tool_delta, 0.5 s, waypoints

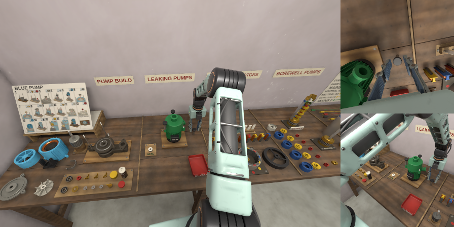R 167 711 649, 1 100 0, 99 -1 16, 41. Base. Camera 779, 0 66 75, 100 0 0

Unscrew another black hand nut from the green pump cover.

R499499450500500546501 B500500500
